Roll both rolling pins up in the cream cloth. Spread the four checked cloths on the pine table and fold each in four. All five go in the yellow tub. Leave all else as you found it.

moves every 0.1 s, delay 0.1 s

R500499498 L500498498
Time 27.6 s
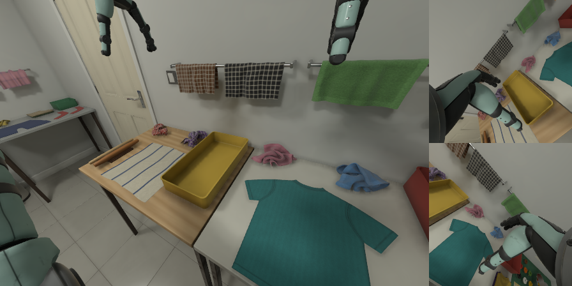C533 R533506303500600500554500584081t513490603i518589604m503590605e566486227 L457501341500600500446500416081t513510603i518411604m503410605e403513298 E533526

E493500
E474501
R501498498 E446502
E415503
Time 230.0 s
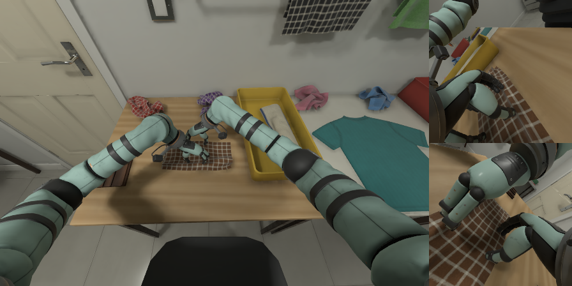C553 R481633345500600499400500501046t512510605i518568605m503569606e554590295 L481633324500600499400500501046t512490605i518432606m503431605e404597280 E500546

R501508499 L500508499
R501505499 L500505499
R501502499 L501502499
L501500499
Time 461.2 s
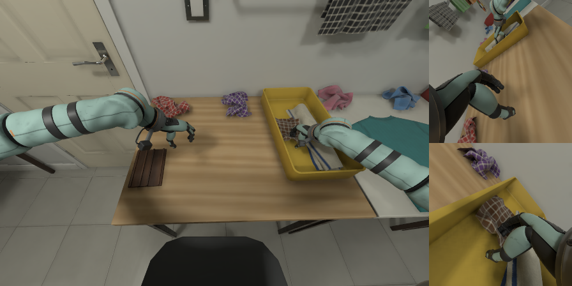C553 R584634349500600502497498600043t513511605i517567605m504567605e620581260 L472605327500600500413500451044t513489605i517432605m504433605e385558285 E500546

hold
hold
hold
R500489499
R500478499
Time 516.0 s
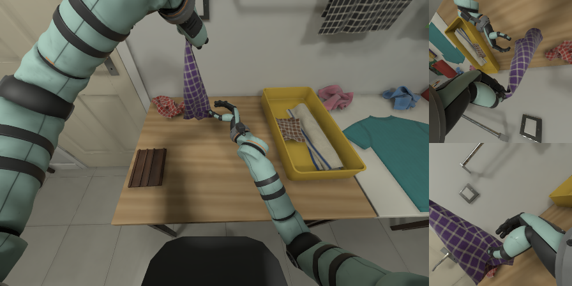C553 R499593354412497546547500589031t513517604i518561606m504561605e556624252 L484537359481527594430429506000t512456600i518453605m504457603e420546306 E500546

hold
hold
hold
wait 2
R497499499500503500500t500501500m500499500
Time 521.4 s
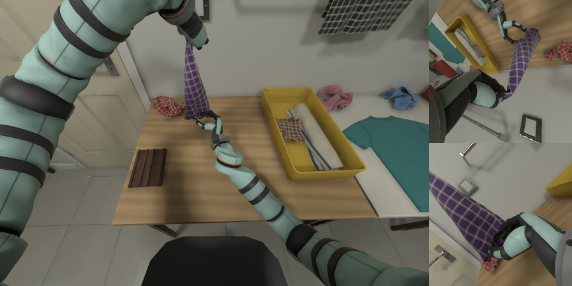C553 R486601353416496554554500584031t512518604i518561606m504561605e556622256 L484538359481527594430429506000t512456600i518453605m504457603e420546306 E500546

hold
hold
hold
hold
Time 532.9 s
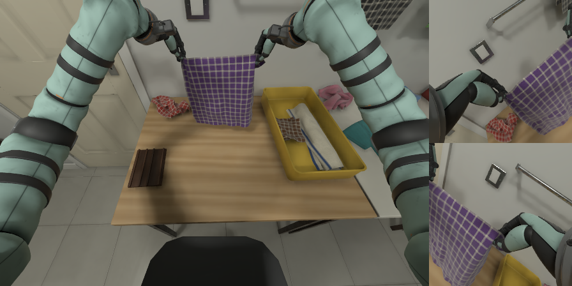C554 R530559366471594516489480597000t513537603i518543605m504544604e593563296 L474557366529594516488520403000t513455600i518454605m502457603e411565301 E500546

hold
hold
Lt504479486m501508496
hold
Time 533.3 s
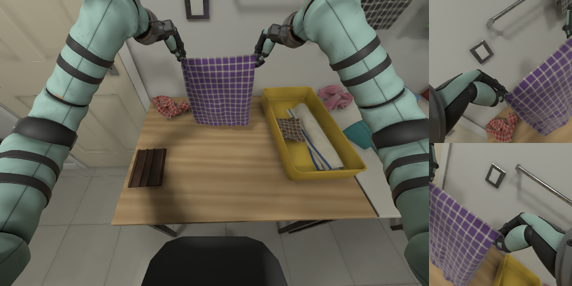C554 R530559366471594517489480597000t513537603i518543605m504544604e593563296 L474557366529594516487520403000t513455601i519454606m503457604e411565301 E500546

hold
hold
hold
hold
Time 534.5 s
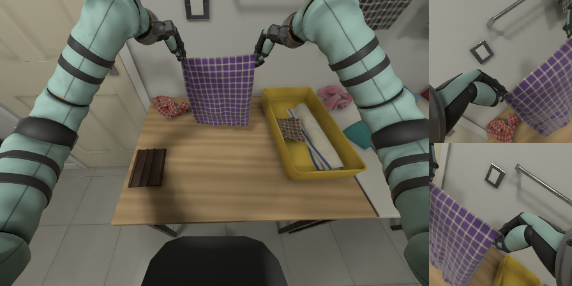C553 R530559368471594518490479597000t513537603i518543605m504544604e592563296 L475558369528594517488521403000t513455601i519455606m503457604e412565301 E500546

R501517524506502500500 L501520523506499500500
R500520514505501499500 L501522514506500500500
R500521502504500499500 L500523502504500500500
R500523488 L500524487502501500500e496524489
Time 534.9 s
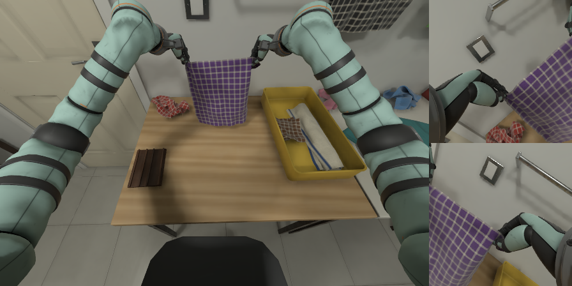C554 R530567378472593525491471595000t513537603i517543605m504544604e589569296 L475567378528593525489528405000t513455601i519455606m503457604e415571300 E500546

R500525477502500499500 L500525477501503501500
R500526474501499498500 L500526474501504501500
R500526475501499498500 L500526475501504501500
R500525477501499498500 L500525477501505501500
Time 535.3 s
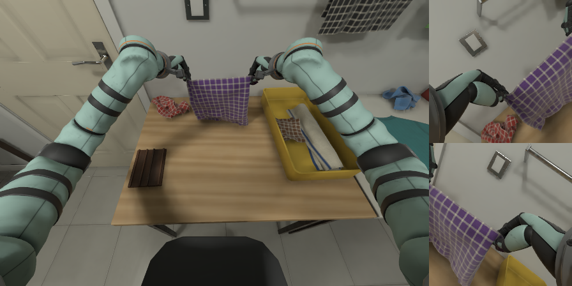C553 R530579371474592528490469594000t513537603i517543605m504544604e593578290 L475579371528592526486531406000t513455601i519455606m503457604e410582295 E500546

R499526477501498498500 L500525477501505501500
R499525476501498498500 L500525476501505502500
R500524476501498498500 L500525475501505502500
R500524476501498498500 L500524476501506502500
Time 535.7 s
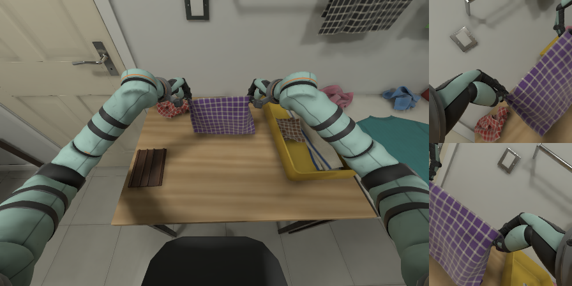C553 R530591360476592530487467593000t513537603i517543605m504544604e598587283 L475591361528592526478532408000t513455601i519455606m503457604e405591286 E500546

R500525475501498497500 L500524476501506502500
R499525475 L500524475501505501500
R499524475501499498500 L500524475501505501500
R500523475501498498500 L499524475501506502500
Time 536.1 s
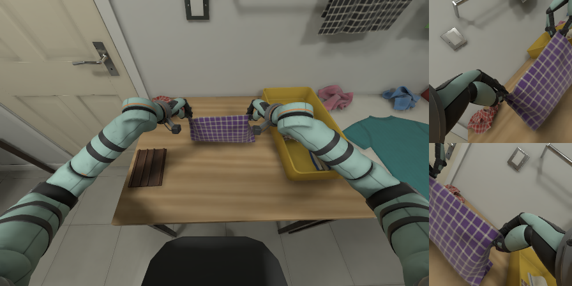C553 R530603350478593530484466593000t512537603i517543605m504544604e601594274 L475602350528593526470534411000t513455601i519455606m503457604e400598277 E500546

R500523475501498497500 L499523475501506502500
R499524475501498497500 L500523474502506501500
R499524474502498498500 L500524474502506501500
R500523473502498498500e506510477 L500523474501505501500
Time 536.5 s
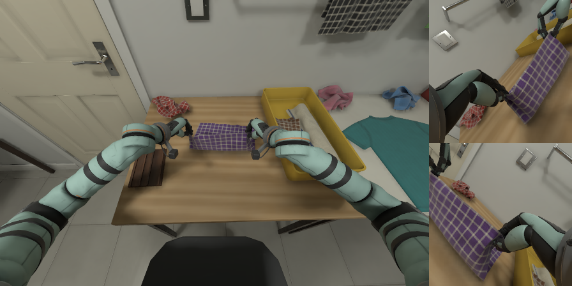C553 R530614339481593532480465591000t513537603i517543605m504543604e603601264 L475613339528593526461535415000t513455601i519455605m503457604e396603267 E500546

R500521473501498498500e506508478 L500522473501505501500
R500520473501498498500e504509476 L500520472502505501500
R500519472e503508475 L500518472502505501500
R499518470501499499500e503508474 L500517470501504501500
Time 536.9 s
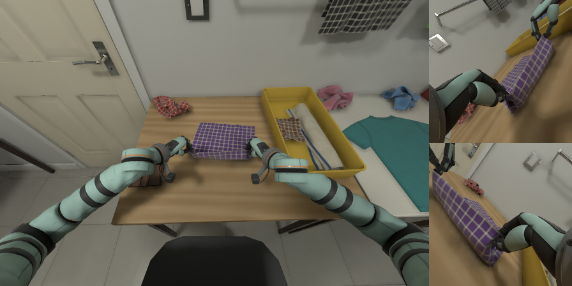C553 R530624327483593534476463590000t513537603i517543605m504543604e605605253 L475623328528592526454537419000t512454600i519456605m503458603e392607255 E500546

R500516470501499498500e503507474 L500515470500503501500
R500511475e502504479 L500512475500503501500
R500507482 L500508482
R500504490 L500503491
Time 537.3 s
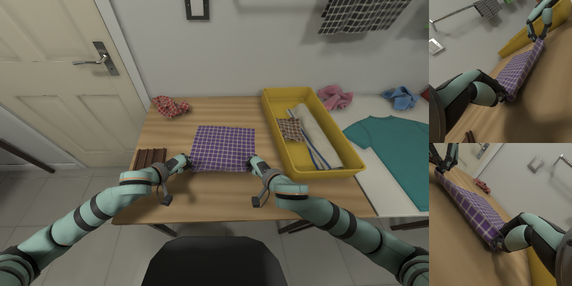C553 R530631316484592535475462589000t512537603i517543605m504543604e606608242 L475631316528592526449537422000t512454600i519456605m504458603e390609245 E500546

hold
R500499500500499500500
L500499499
hold
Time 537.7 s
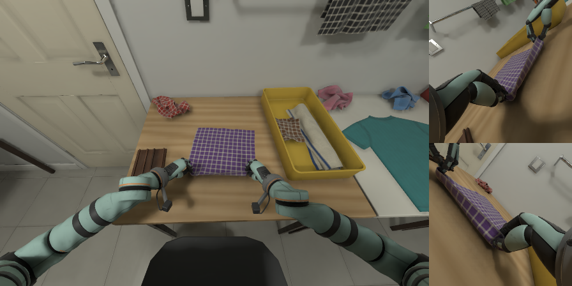C553 R530633313484592535474462589000t512537603i517543605m504543604e607608240 L475632314528592525449537422000t512454600i519456605m504458603e390609243 E500546

hold
hold
L501499500
hold
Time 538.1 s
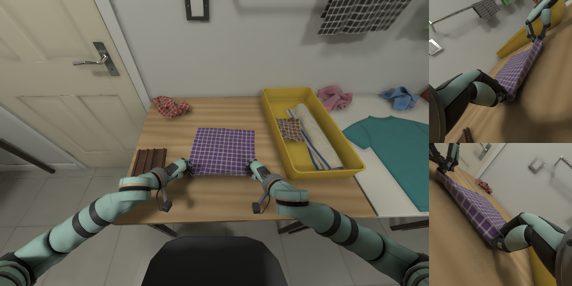C553 R530633313484592534474462589000t512537603i517543605m504543604e607608240 L475632314528592525449537422000t512454600i519456605m504458603e390609243 E500546

hold
hold
R500499497 L499499497
R499500494 L498501495
R499502492 L497502493
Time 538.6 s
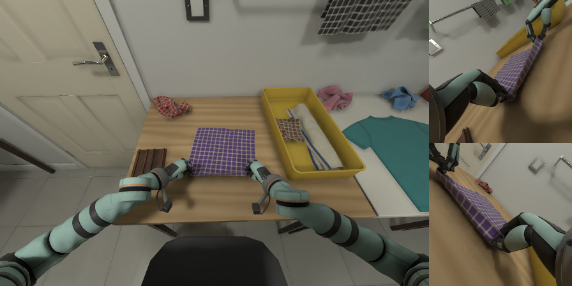C553 R530633313484593534474462589000t512537603i517543605m504543604e607608239 L475632313528592525449537422000t512454600i519456605m504458603e390610242 E500546

R499502491 L497502491
R499502491 L496502490
R499502491 L496502491
R500502492 L497501493
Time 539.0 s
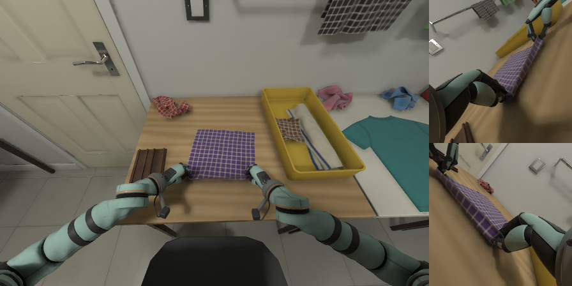C553 R529634309484592535474462589000t513537603i517543605m504543604e607609236 L473634310528592525449537422000t512454600i519456605m504458603e389609239 E500546

R500501494 L498501494
hold
hold
hold
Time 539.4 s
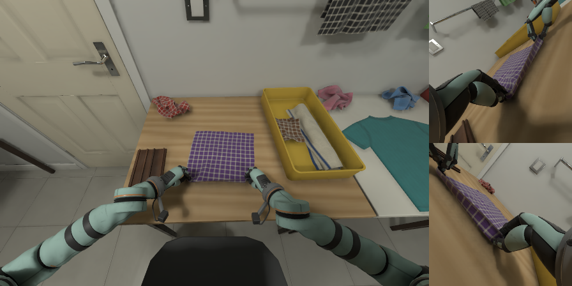C553 R529635307484592535474462589000t513537603i517543605m504544604e606610234 L472635308528592525449537422000t512454600i519456605m504458603e388609236 E500546

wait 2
R501499498499500499500t504526485i498482490m500492496 L499499498500500501500t504482489i497519490m500506497
R501498497497499498500t502514493i499491495m500497498 L498499498498500503500t502494497i498511495m500501500
R501498497497499498500t500496500i500505500m499506501 L498499498497500503500t501512503i499497499m500492502
R501498497497499498500t500494501m499504501 L499499497498500503500t501514504i499497500m500495502
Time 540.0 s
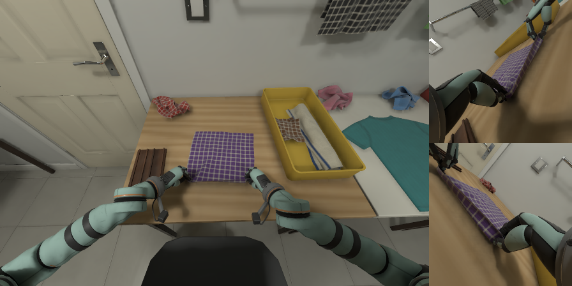C553 R529635307485593532473465590000t513537603i518543605m504544604e607609235 L472635308526593524448535422000t512455600i519456605m503458603e388609237 E500546

R501498496497499498500t500486502i500511501m499510502 L499498497498499503500t501523505i499492500m500488503
R501498496497499498500t500490502i500507501m500505501 L499497497498499503500t502519504i499495500m500495501
R500497497496499498500t500490501i500508500m500508500 L499497496498500503500t502517502i499491500m501491501
R500497497496500498500t500498500i500501500m500502500 L499498496497500503500t500503500i500498500m501498500
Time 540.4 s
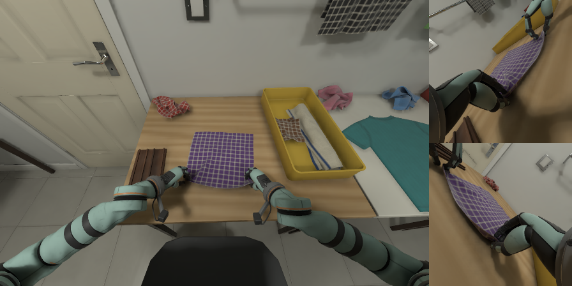C553 R530635306487595528471469591009t513529604i518551605m503551605e607609237 L471635307523595521448530420007t512470604i518450605m503450605e388609238 E500546

R501498497497500498500t500494500i500505500m500506500 L499498497497499503500t500503499i500494500m500494500
R501498497497499498500t500499500i500502500m500502500 L499498497498499503500t500499499i500498500m500498500
R501498497497499498500t500493500i500507500m500507500 L499498497498500503500t500505500i500493500m500493500
R501498497497499499500t500499500i500502500m500501500 L499497497497500503500t500502500i500498500m500497500
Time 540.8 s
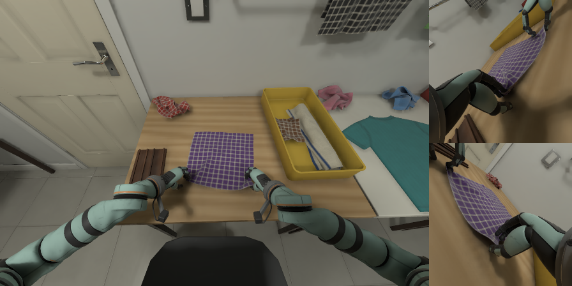C553 R530635304490597522469476592022t513522605i518557605m503557605e607609239 L470634305517597518447524419022t513478604i517444605m503444605e388609240 E500546

R500495498t500493500i500506500m500506500 L499495498t500507500i500493500m500493500
R500493499t500498500i500501500m500501500 L500493499t500502500i500498500m500498500
R500490499t500493500i500506500m500507500 L500490499t500507500i500493500m500493500
R500488499500500499500t500499500i500501500m500501500 L500488499t500502500i500498500m500498500
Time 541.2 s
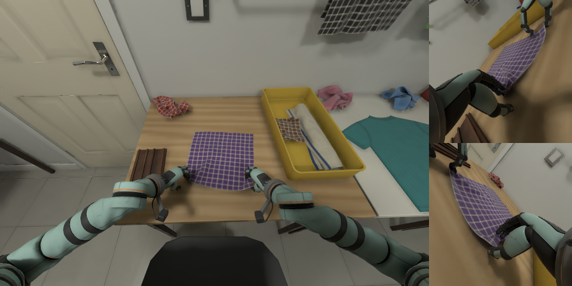C553 R530633304491598520468478592032t512517605i518562605m503562605e607608240 L470633305514598515447521418032t513483604i518438605m504438605e388608242 E500546

R500487499t500494500i500506500m500506500e500498508 L500487499t500506500i500494500m500494500
R500487499i500505500e501498508 L500487499
R500491499 L500491499
hold
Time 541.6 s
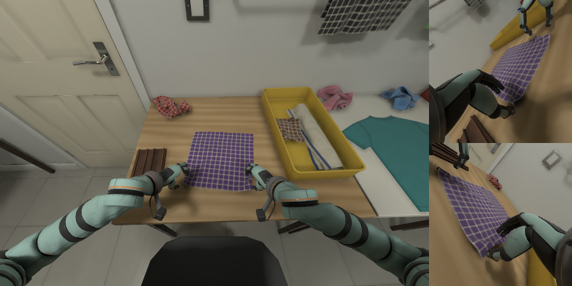C553 R530628304492598519468479592041t512512605i518566605m503567605e607607243 L470628304515598515447521418043t513488604i518433605m503433605e388607244 E500546

hold
hold
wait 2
R499499500
hold
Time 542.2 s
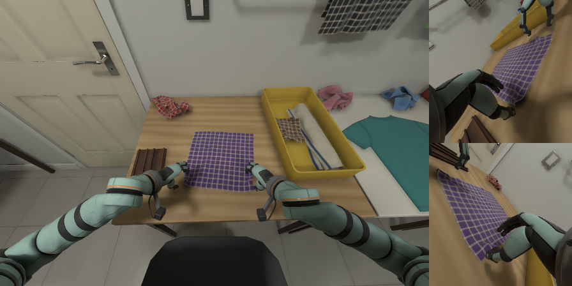C553 R530627304492598520468479592045t512511605i518569605m503568605e607607243 L470627304515598515447521418045t513489604i518432605m503431605e388607244 E500546

hold
hold
R499499498499502500500 L502499500499497501500
R499500498498505499500 L504500501498494502500
R498501498496507498500 L505501501498492503500
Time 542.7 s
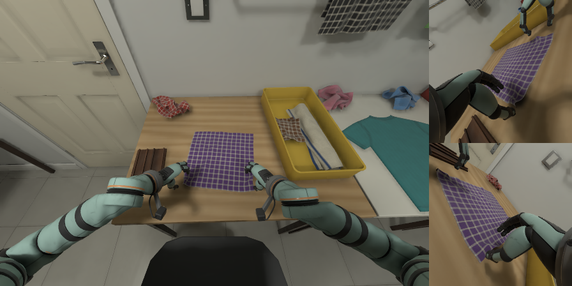C553 R530627303492598519469480593045t512511605i518569605m503568605e606608243 L470627304514598515448520417045t513489604i518432605m503431605e389608245 E500546

R498502497495508498500i500499500 L505502501497490504500i500501500m500501500
R498504497495508498500 L505504501496490504500
R499505498495508498500m500499500 L505505501495491504500t500499500
R499506498495507498500t500501500 L505506501495492503500
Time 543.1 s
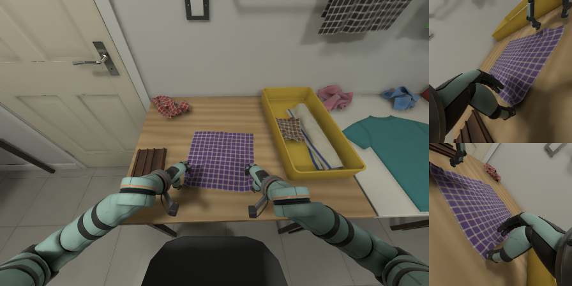C553 R529629303497599513479487597045t512511605i518568605m503568605e598614243 L472629305507599511459513410045t513490604i518432605m503432605e398614247 E500546

R499507498495507499500 L504507501496493503500
R498508498495506499500i500499500 L504508502496494502500
R498510498495505499500 L503509501495495502500
R499509499496504499500 L502509500496496501500i500501500m500501500
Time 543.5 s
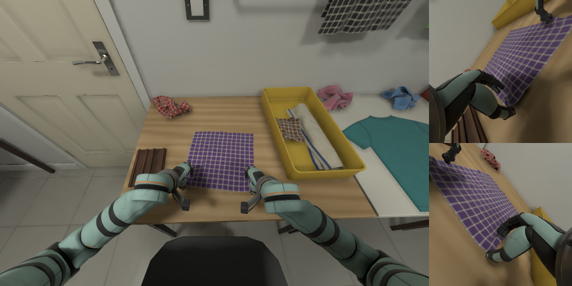C553 R529633302499600505490495599044t512511605i518568605m503567605e591618242 L474633306502600504469505405044t513489604i518432605m503432605e406619248 E500546

R500506499498503500500e498500501 L502507500498497501500
R500502499
L500499499499500500500
R500500499499500500500m500499500
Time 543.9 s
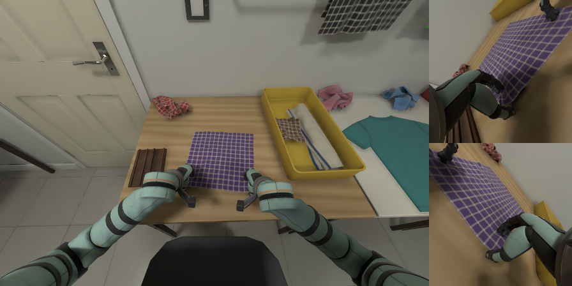C553 R529636302500600501494499600043t512511605i518567605m503567605e590619242 L475636306500600500474500404043t513489604i518433605m504433605e410620248 E500546

L500499500
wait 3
L500499499
L500500499
Rt500502500i500499500 L500501499t500498500i500501500m500501500
R500500500t501509499i500494500m500497500 L500501500t500492499i500505499m500503499
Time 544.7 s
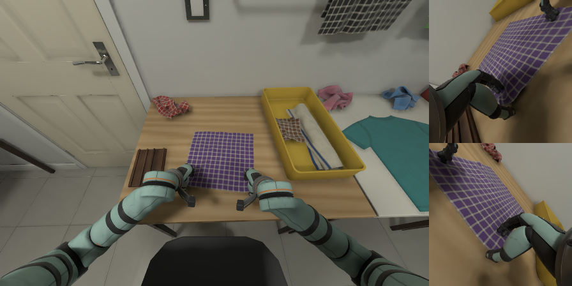C553 R529636302500600500494500600043t512511605i518567605m503567605e589620242 L475636306500600500473500404043t513489604i518433605m504434605e409620248 E500546

R500500501t500505500i500495500m500495500 L500501501500500500500t500495500i500504500m500504500
R500500502t501509499i500493499m500496500 L500501501t500491499i500506500
Rt499500500i500498500m500499500 L500501501t501482496i500512498m500506499
R500500501t500501500i500498500m500499500 L501501501t503470490i500520495m500511497
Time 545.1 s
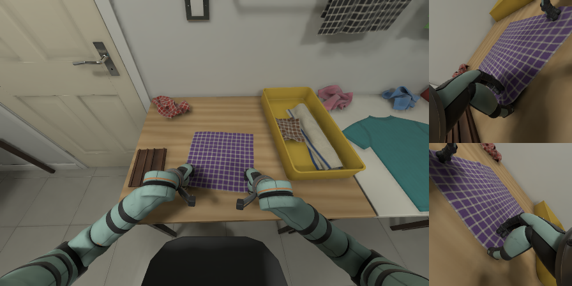C553 R528636302500600500494500600033t513518604i518563605m503563605e589619242 L475636307500600500473500404034t513484604i518437605m504437605e409620248 E500546

R500500501t501512497i500491498m500495499 L501501501t503471488i499521493m500512496
R500500501t502525492i500484496m500491498 Lt502482493i499514496m500510498
R500500501t503531487i499479493m500488497 L500499501t501492497i500509498m500506500
R500500501t503523489i499484494m500490497 L500500501t501495499i500507498m500502501
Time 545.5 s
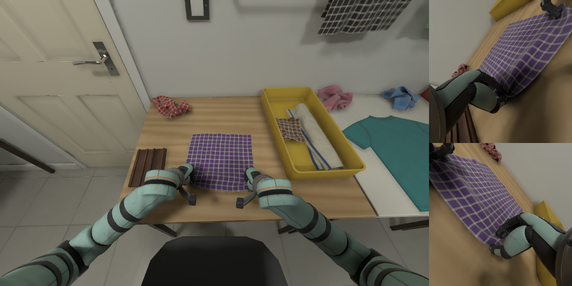C553 R529636303500600500494500600015t514529602i518554603m503559604e589619243 L475637308500600500473500404000t514462599i517450602m504449601e410620249 E500546

R500499501t502515493i499488495m501492498 L500501501i500508498m500502501
R500499501t502512495i500488496 L501502501t500498500i500505499m500501501
R500500502t502515493i500485495m500494499 L501502502i500506499
R500501502t502514494 Lt500498500
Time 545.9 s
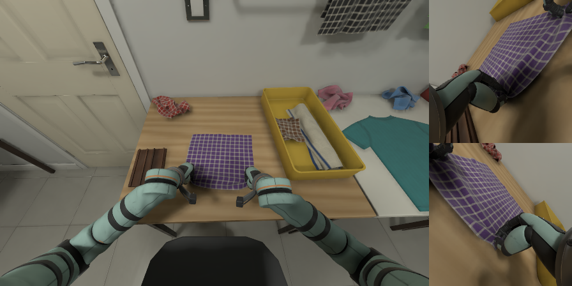C553 R529637304500600500494500600000t513539599i516550603m504551603e589619244 L475637309500600500473500404000t514463600i517451603m504452603e410620250 E500546

R500502502t503517492i500483493m500493498 L500501501t501490497i500509498m500503500
R500502502t503516492 L500501502
R500501502t503519490i501482492m501492497 L501501502t502481491i499514494m500506498
R501501502t504520490m500491497 L501501502t502480490i499515493m500506498
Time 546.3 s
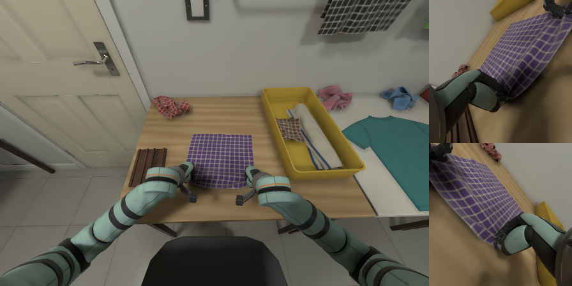C553 R528637305500600500494500600000t513538600i515549604m503550604e589619245 L476637310500600500473500404000t514464602i518454604m504454603e410620251 E500546

R501501502i501481492 Lt503476487i498517491m500506497
R500501502t503521489m500491496 L500501502i500518491m501505498
R499501502i499480491m501491496 Lt505475486i502519491
Rt503520488m501494497 Lm501506498
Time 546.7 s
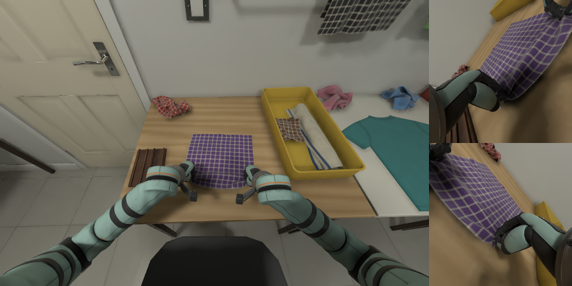C553 R529637306500600500494500600000t513540600i519548604m503546603e589619245 L476637310500600500473500404000t513463602i518453604m503457602e410620251 E500546

Rt504520488i497481491m501493497 Lt504475486i499519491m500506497
Li500520490
Rt505521488 L499502500i500520490m500506497
Ri498480490 Lt505474485
Rm500493497
Rt504522487 Lm500507497
R500501499
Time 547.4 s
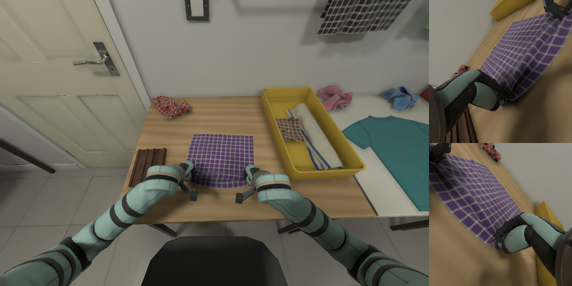C553 R528636306500600500494500600000t512540601i518546604m504545603e589619245 L476637311500600500473500404000t513463602i517454604m504457603e411620251 E500546

hold
Li499520490
R500500499 L500501500
R500499499 L500500500
Li498520490m500507496
R500497499 L500498499
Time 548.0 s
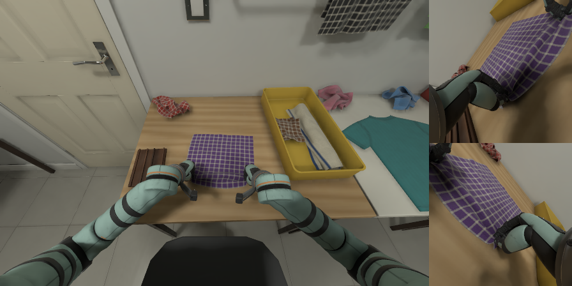C553 R528636306500600500494500600000t512540601i518546605m503545603e589619245 L476637310500600500473500404000t513463602i518454604m504458603e411620251 E500546

R500496499m501492497 L500497499t504473484
R500495500 L500495500i497520489
R500493500 L500493500
R500491500m500492496 L500491500
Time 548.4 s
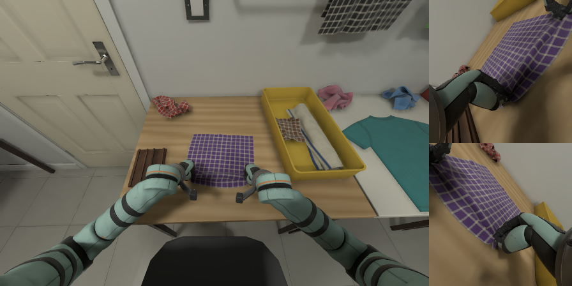C553 R528635306500600500494500600000t512540601i518546605m504545603e588619245 L476635310500600500473500404000t512462602i519455604m504458603e411620251 E500546

R500489501 L500489501
R500487502 L500487502t505474485i497519490
R500486503i498480489 L500486503
R500488503t505523487 L500488503
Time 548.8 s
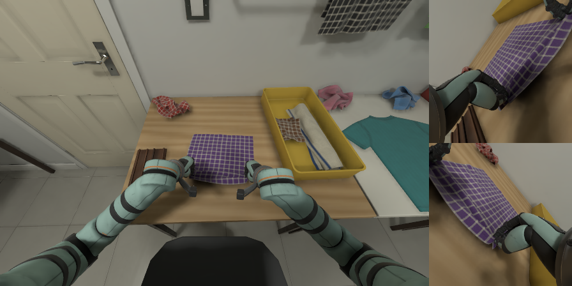C553 R528630307500600500494500600000t512540601i518546605m503545603e586620246 L476631311500600500473500404000t512462602i519456604m504458603e413620253 E500546

Li497520490m501508496
hold
Rt505523486i498479489
Lt505473484
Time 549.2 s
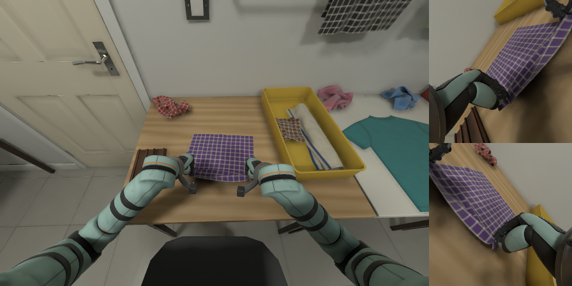C553 R528628308500600500494500600000t512540601i518547605m503545603e584620247 L476629312500600500473500404000t513462602i519457605m506458604e414620254 E500546

Li497519489
hold
R500497501 L500497501
R500494505 L500494504
R501491509499501500500 L500491508499499500500
R502489513 L501488512
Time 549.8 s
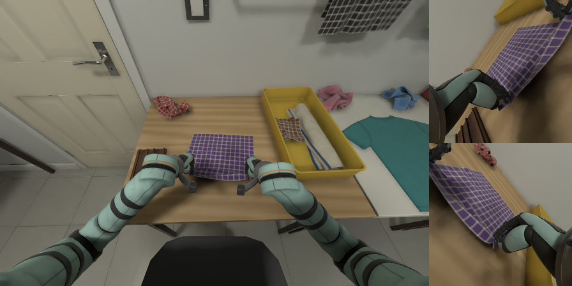C553 R529627309500600500494500600000t512540601i519546605m503545603e583620249 L476628313500600500473500404000t513462603i519457605m507458604e415620255 E500546

R502489515499501500500e493496517 L501488514498499501500
R502490515498501499500e493496517 L501490515498499501500
R502491516497501500500e492496517 L502491515498499501500
R502492517497501500500 L502492516497499501500
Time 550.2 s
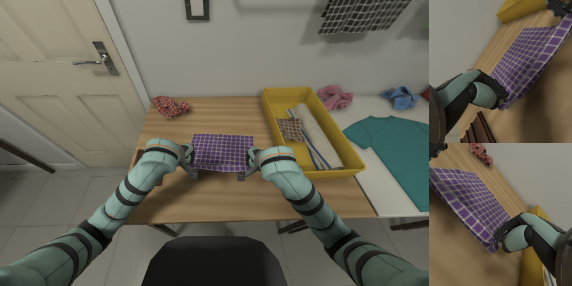C553 R530623315500600497496503600000t512540601i519546605m503545603e579619255 L476623319499600497475497403000t512462603i519456605m506458604e419618262 E500546

R502493518497501500500 L502493517497499500500
R502494518497500500500 L503493517497498500500
R502494518497500499500 L502494517497498501500
R502495518496501499500 L502496518496499501500
